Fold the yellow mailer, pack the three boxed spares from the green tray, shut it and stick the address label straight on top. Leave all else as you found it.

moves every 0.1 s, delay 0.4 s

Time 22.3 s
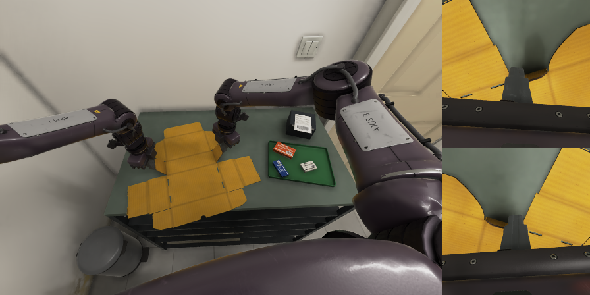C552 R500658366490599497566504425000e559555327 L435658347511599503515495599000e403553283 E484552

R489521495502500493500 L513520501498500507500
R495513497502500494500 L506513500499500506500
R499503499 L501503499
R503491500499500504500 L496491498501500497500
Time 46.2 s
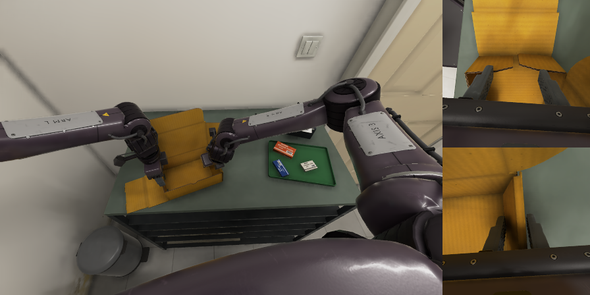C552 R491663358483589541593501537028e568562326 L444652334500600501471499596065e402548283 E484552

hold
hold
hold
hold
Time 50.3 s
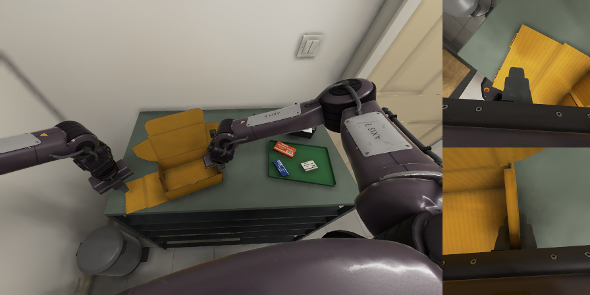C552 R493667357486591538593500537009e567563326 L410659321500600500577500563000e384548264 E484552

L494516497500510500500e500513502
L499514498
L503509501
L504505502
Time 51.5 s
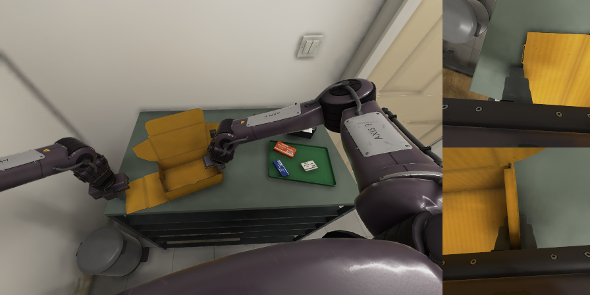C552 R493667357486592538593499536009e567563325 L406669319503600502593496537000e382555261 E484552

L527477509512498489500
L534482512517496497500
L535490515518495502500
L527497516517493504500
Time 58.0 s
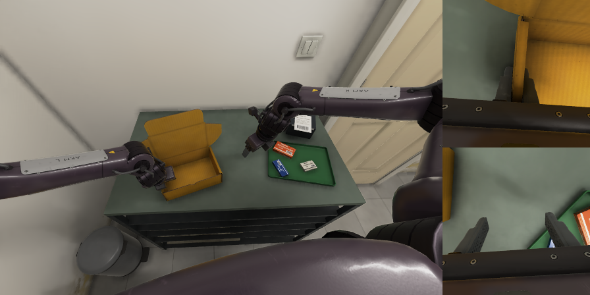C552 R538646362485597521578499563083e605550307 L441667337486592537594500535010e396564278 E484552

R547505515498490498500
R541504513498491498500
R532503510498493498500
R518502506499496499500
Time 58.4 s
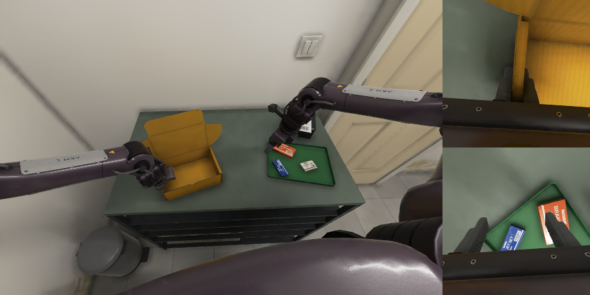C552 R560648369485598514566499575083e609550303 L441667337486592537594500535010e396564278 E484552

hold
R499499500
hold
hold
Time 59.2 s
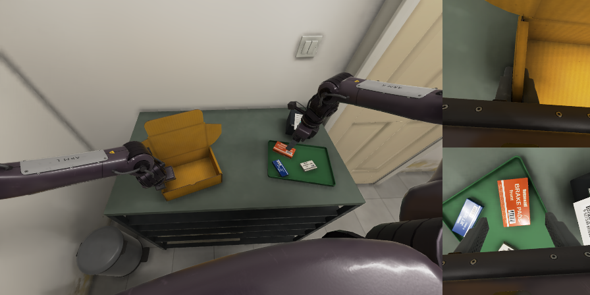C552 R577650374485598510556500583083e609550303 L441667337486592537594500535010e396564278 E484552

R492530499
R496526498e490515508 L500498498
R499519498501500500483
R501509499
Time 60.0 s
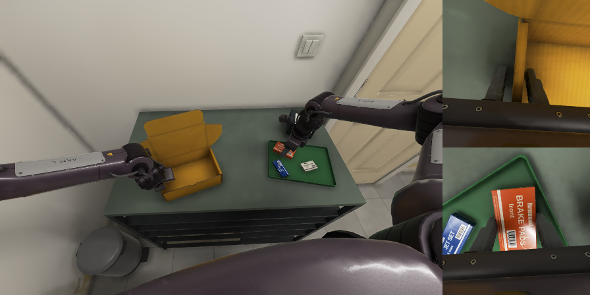C552 R573667374486599510556500583055e604557307 L441665336484590540594500535028e395563276 E484552

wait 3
L499500499
L498501499e500498501
Le501497502
hold
hold
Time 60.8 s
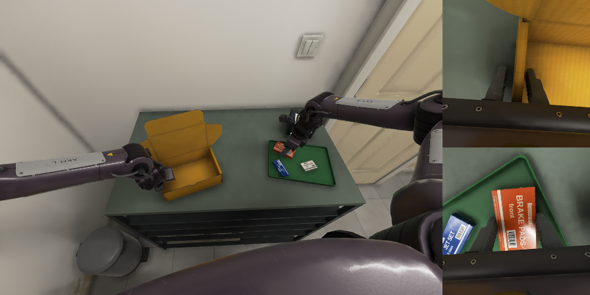C552 R574667375486599510556500583054e604557308 L441665337484590541594500535028e395563276 E484552

hold
R500484499500501500500 L500483498499501499500
R497467498500503500500 L501465494497501498500
R485457494500505500500 L503453487495501498500
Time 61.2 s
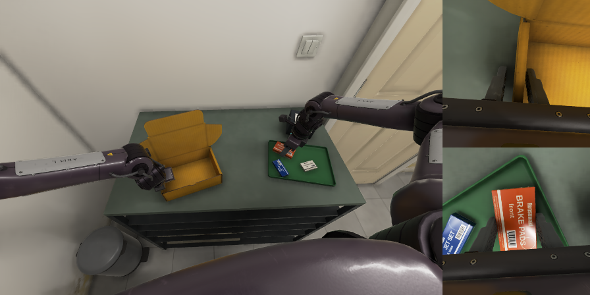C552 R573667375486599510556500583054e603557308 L440666336484590540594500535028e395562277 E484552

R473459486500507500500 L502452481494502498500
R461470482500507500500 L494461481493508499500
R452485481500507500500 L484475483492514499500
R448493481500507500500 L478485488492517499500
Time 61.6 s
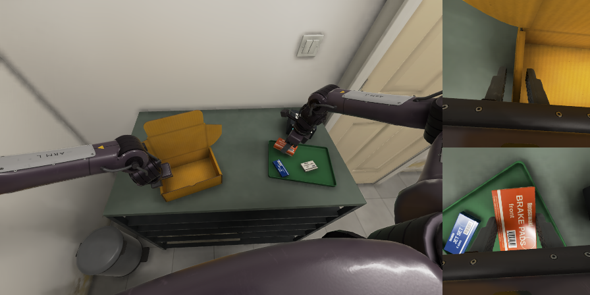C552 R571656373486599510560500580054e607553303 L441653333487592536594500534028e392556273 E484552

R448495480500506500500e484497515 L477491490493518499500
R449495480500506500500e481496517 L478493491494518500500
R450494479500507500500 L479492492495518500500e491491484
R450493478500507501500 L481491494495518500500
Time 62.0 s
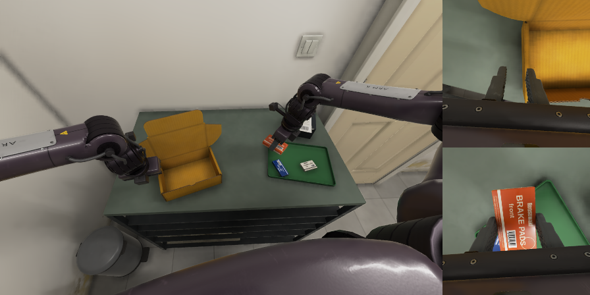C552 R552648366488599512568500573054e606551306 L436641327494596528599501516028e385549265 E484552

R449493479500507501500 L483490497496518500500
R449495480500507500500 L485491500497519500500
R449496481500507500500 L487491503498519500500
R449497481500507500500 L488491505499519500500
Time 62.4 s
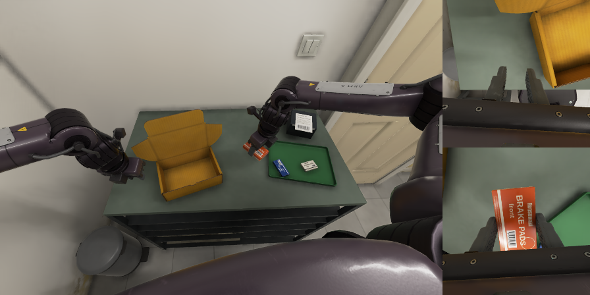C552 R530645357489598513575500566054e597550312 L427637324501598521599501489028e380545257 E484552

R449498482500507500500e453501518 L490490506499519499500
R449499483500508500500e448501516 L492489507499519499500
R449499485500508500500 L493489508500519500500
R448500485500508501500 L494490510500519500500
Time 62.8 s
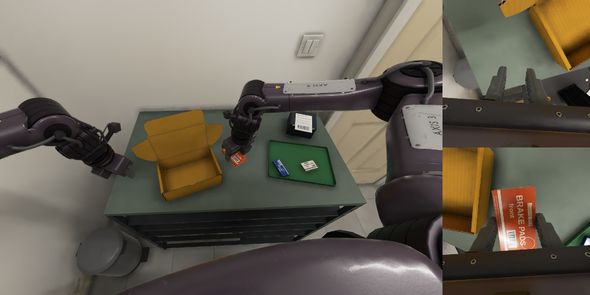C552 R507644349490599514582500558054e582551321 L421633326506598516592500461028e379543254 E484552

R449500485500508501500 L495489511501518499500
R449500485500508501500 L496488512501518499500
R450502485500507500500 L497488512501519499500
R454509486501507500500 L497489512501519499500
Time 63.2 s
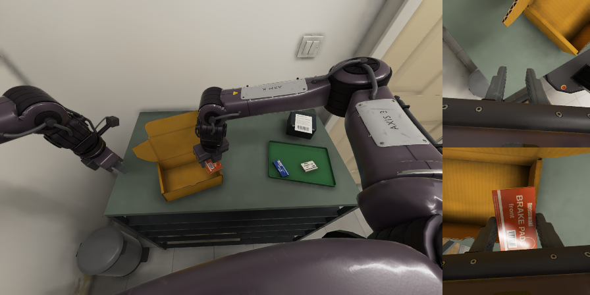C552 R488645343492599515587499549054e565552326 L418630329511599513579499439028e380541255 E484552

R463518488501506500500 L496489512501519500500
R480534493 L497489512501519500500
R495545498500501501500 L498489512501517499500
R503543500 L500492507501511500500
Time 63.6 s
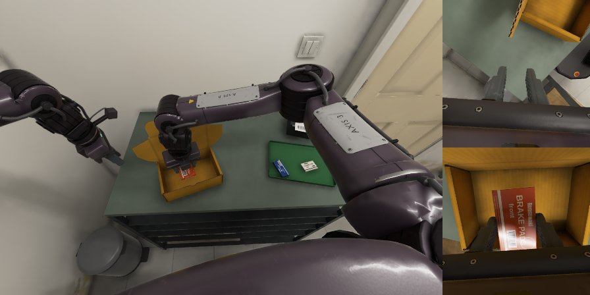C552 R465646337494599516592500538054e542555326 L416625335516598510559499419028e382539258 E484552

R503532500500500501510
R502516499501500500507 L501499498
hold
R502502498
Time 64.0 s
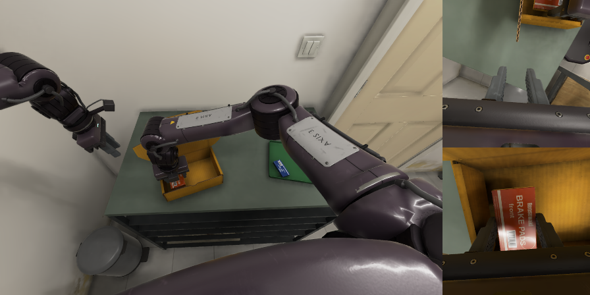C552 R457664335495599516594500534054e529567321 L414621340520598507534500406028e387535263 E484552

hold
hold
hold
L502499499
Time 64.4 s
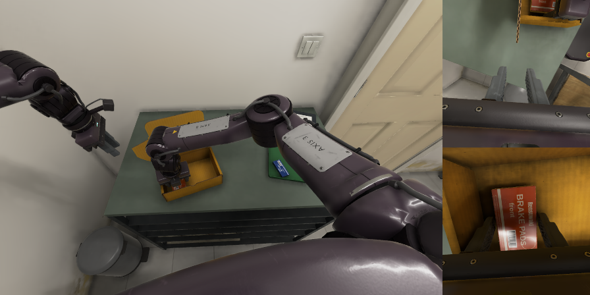C552 R457669335495598517594499534062e528569320 L414621340519598507534500406028e387535263 E484552

hold
hold
hold
hold
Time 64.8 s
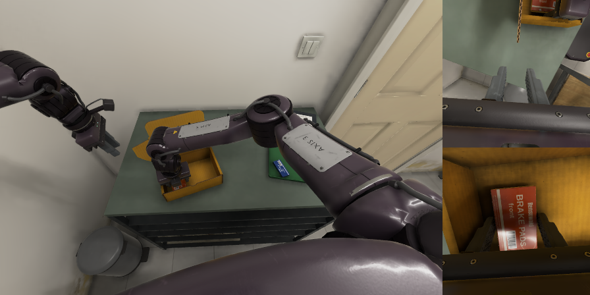C552 R457669335495598517594499534061e528569320 L414621340519598507534500406028e387535263 E484552

R503499499 L503499498
R504498499 L503498498
hold
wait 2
R501483498
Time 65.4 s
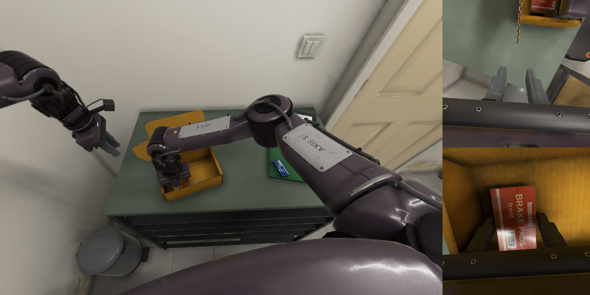C552 R458668335495598517594499534061e529569320 L414621340519598507534500406028e387535263 E484552

R501465498e503479505
R502453499
R506451499499500500503
R523464504
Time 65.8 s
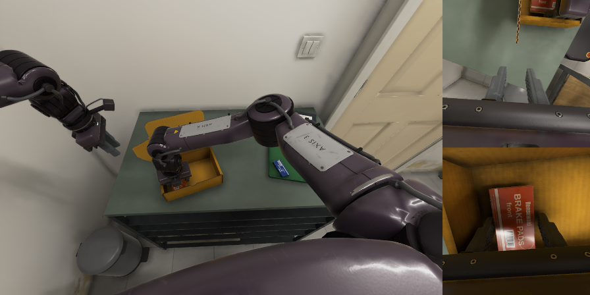C552 R458668335495598517594499534061e529569320 L414621340519598507534500406028e387535263 E484552

R540480510
R550492513500500500500
R552497514 L503499500500500500500
R552498513
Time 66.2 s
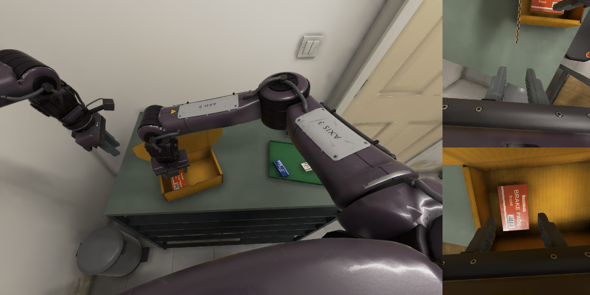C552 R462647335494598516594500534062e536556325 L415620340519598507534500406028e387535263 E484552

R552498513
R552498513e545494495
R552498513
R551498512
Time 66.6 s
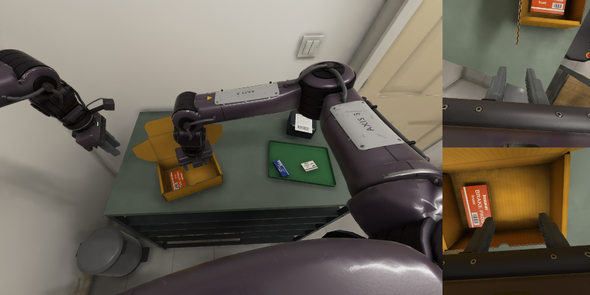C552 R480644341494598516594500534064e552555326 L414620340519598507534500406028e386535263 E484552

R552500510
R553502507500501500500
R553503503 L500500498
R553504499
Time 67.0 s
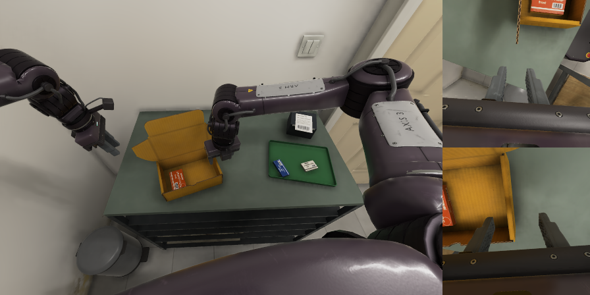C552 R505643347494598516594500534064e578552323 L414620340520598507534500406028e386535263 E484552

R552506497e536499474
R552507497
R552507497
R552508495
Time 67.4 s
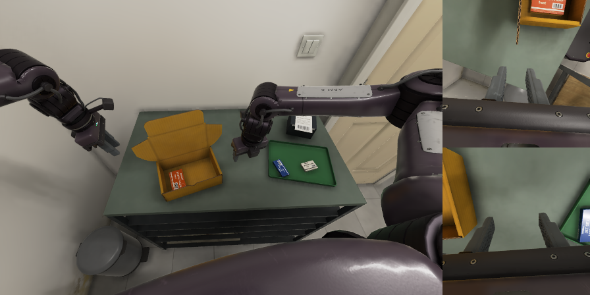C552 R528645349494598516594500533064e598552312 L414620340519598507534500406028e386535263 E484552

R550507496
R544505497
R534504497
R519502497
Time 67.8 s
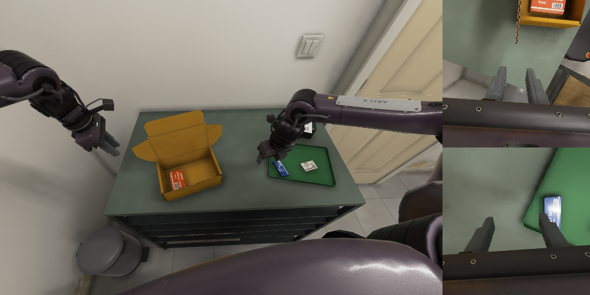C552 R551649348494599516594500533064e613553298 L414621340519598507534500406028e386535263 E484552

hold
hold
hold
hold
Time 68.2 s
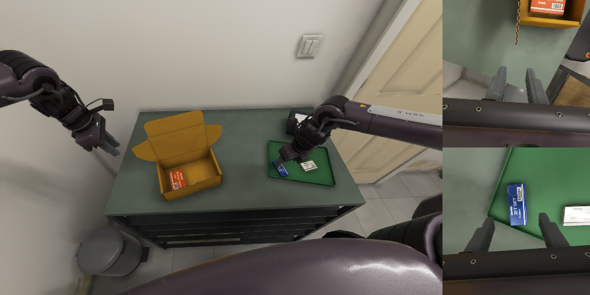C552 R566651348494598516594500533064e619554288 L414620340519598507534500406028e386535263 E484552

hold
R499499499
R498499498
hold
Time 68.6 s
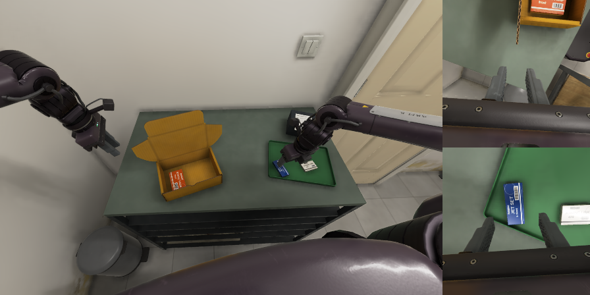C552 R566651347494599516594500533064e619554288 L414621340519598507534500406028e386535263 E484552

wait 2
R498510501500501500488
R496521504
R496529505
R497531504
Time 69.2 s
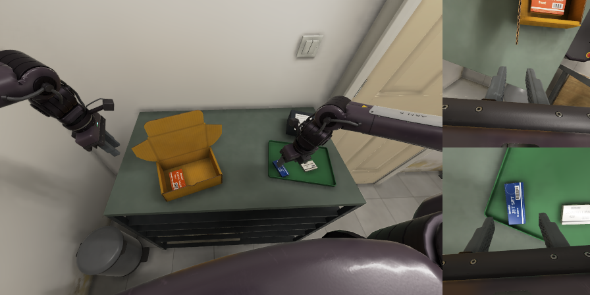C552 R566651347494599516594500533064e619554288 L414620340519598507534500406028e386535263 E484552

R498525501
R500517499
R500508498e495500507
hold
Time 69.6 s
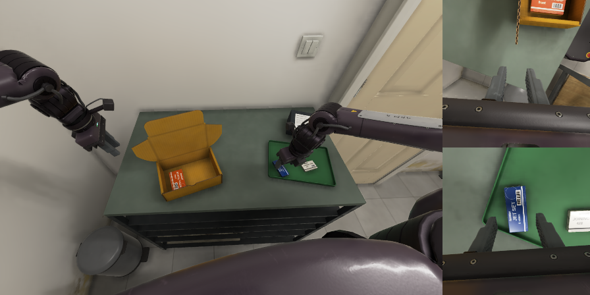C552 R564659349495599516595500532052e616556292 L414620340519598507534500406028e386535263 E484552

hold
R500499499500501500480
hold
hold
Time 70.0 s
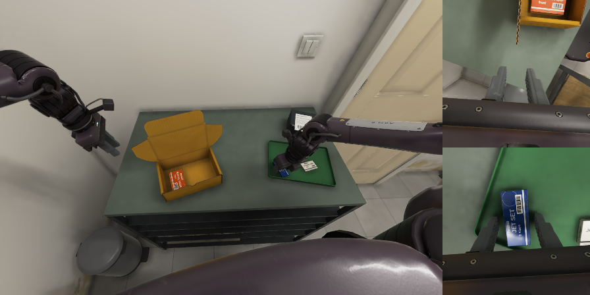C552 R564668349495599516595500532052e614558295 L414620340519598507534500406028e386535263 E484552

hold
hold
R500499499501500500496
hold
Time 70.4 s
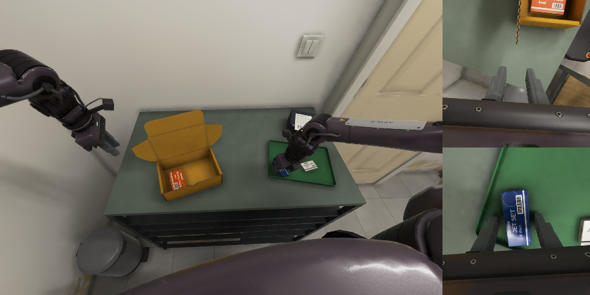C552 R564667350495599516595500531052e614557296 L414620340519598507534500406028e386535263 E484552

hold
hold
hold
R499483499
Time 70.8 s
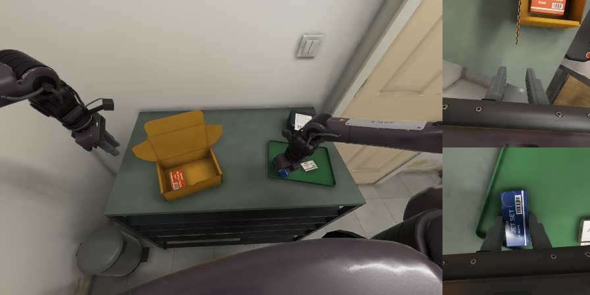C552 R564667350494598517595500531034e614557295 L414620340519598507534500406028e386535263 E484552

R497466499
R487458498 L500499498
R475460498499499499500
R462472499
R452485499
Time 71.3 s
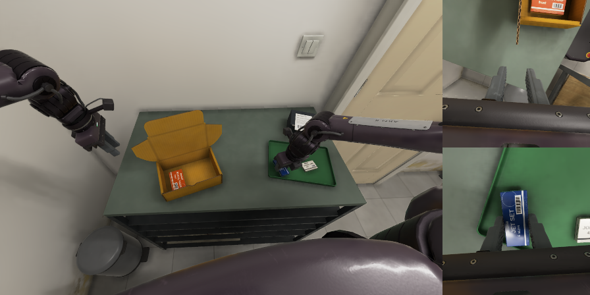C552 R564660350494598517595500531034e616556293 L414620340519598507534500406028e386535263 E484552

R448491499500500500500e469496535
R447493499e464495534
R448493498e462495532
R449493497
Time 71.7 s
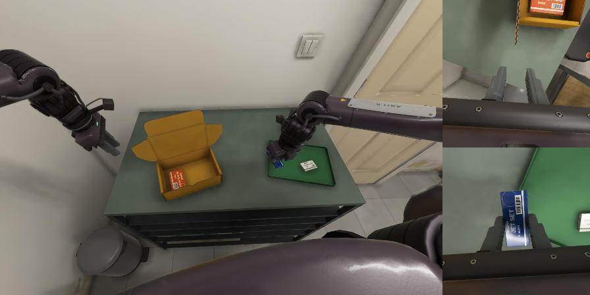C552 R551649350495599516595500532034e613554297 L414620340519598507534500406028e386535264 E484552

R448493497500499501500
R448494496
R449496494
R449498492
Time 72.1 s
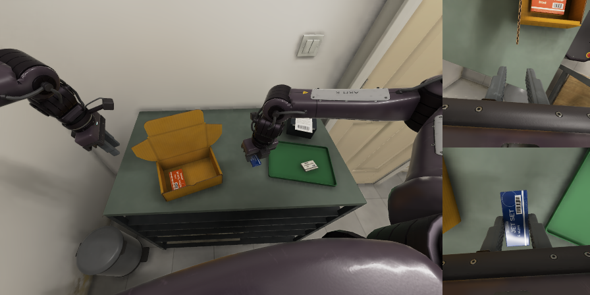C552 R526645349495599516595499532034e595551314 L414620340519598507534500406028e386535263 E484552

R449499490501499500500
R450499488
R450500487e450503507
R452502487e451501504
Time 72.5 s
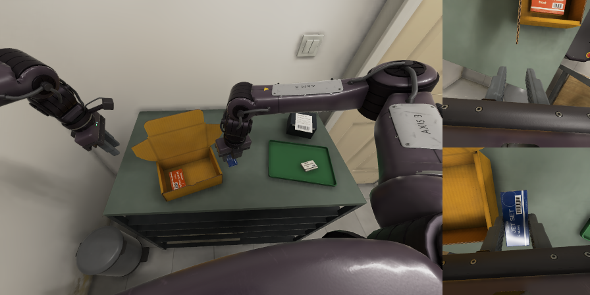C552 R503643347494599516594500533034e576552323 L414620340519598507534500406028e386535263 E484552

R458512489
R468524491
R483536495
R496544498
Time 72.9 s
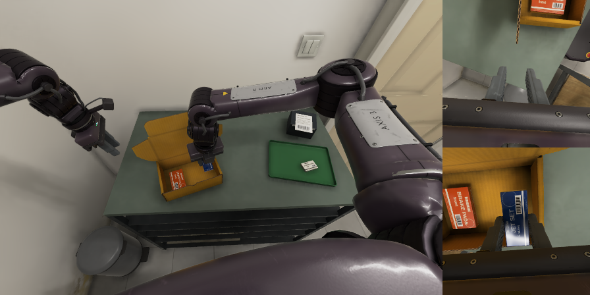C552 R484644343495599516594500534034e560553326 L414620340519598507534500406028e386535263 E484552

R502540499
R503530499500500500510
R502515499500500500507
R501504499
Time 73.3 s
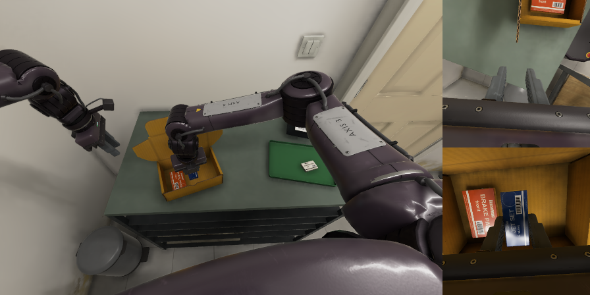C552 R472659340495599516594499534034e544562325 L414620340520598507534500406028e387535263 E484552

hold
hold
hold
hold
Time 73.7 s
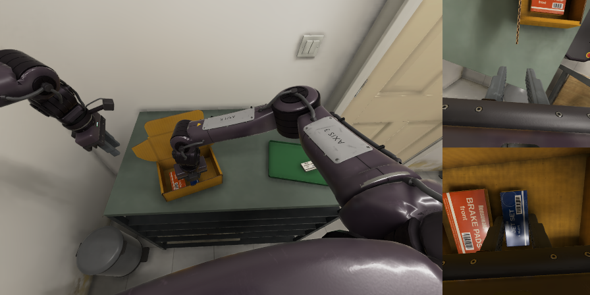C552 R472668340495599516594499534041e542566324 L414620340519598507534500406028e386535263 E484552

hold
hold
hold
R502499499
R503499500
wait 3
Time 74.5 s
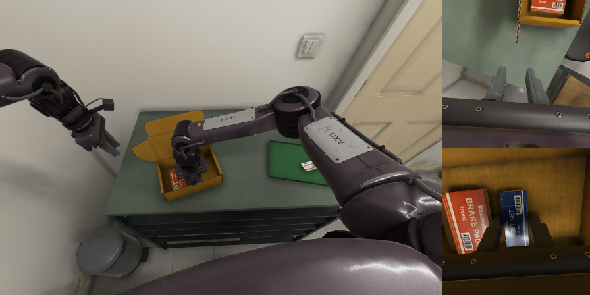C552 R472668340495599516594499534041e543567324 L414620340520598507534500406028e387535263 E484552

R501483498
R501465498
R502453499
R506452499500501500527
R520464503500507500500
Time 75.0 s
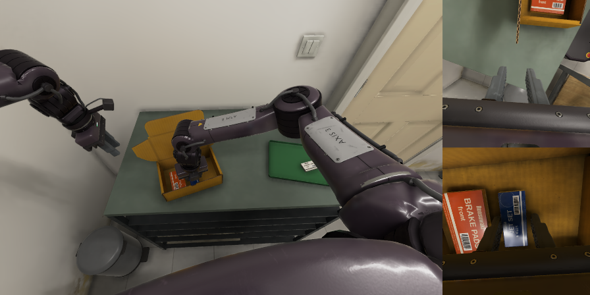C552 R473667340495599516594499534041e543565325 L414620340520598507534500406028e386535263 E484552

R537480508500514500500e526481502
R546491510500517500500e531482500 Le503500504
R548495511500518500500e532490499
R548498511499518500500
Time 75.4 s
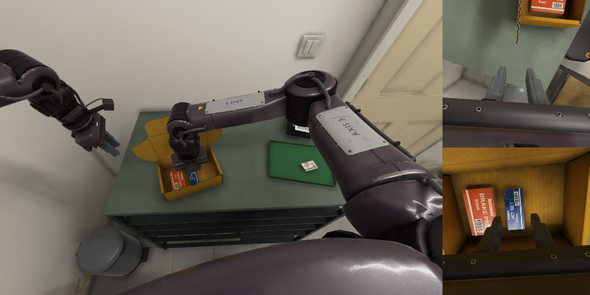C552 R473650340494598517594500533041e547558326 L414620340520598507534500406028e387535263 E484552

R547498511500518500500
R547499509500518499500e530490493
R547498508500518500500e528488492
R547499507500518500500
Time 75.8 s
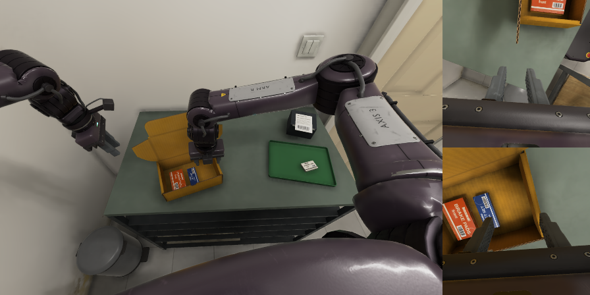C552 R493645345499598517600500507068e565551326 L414621340520598507534500406028e386535263 E484552

R548501505500518500500
R549503503500518499500
R548503501500518499500
R547504500500518500500
